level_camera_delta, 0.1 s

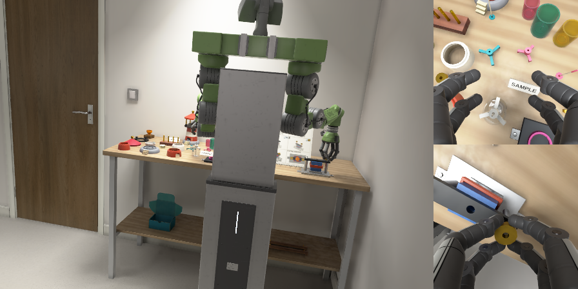R 660 443 1807, 0 100 0, 94 0 35, 5, tips 19 -9 147, 18 11 146, -18 9 146, -18 -8 145. L -64 395 2027, -6 84 54, 100 3 6, 64, tips 18 40 147, 18 -40 146, -18 -40 146, -18 40 147. Base. Camera 544, 2 22 97, 100 -8 0

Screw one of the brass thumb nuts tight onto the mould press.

R499499501500556500495t500505498i500496498m500495498r500502499 L499500500500500500501t500500500i500500500m500500500r500500500 B500500500
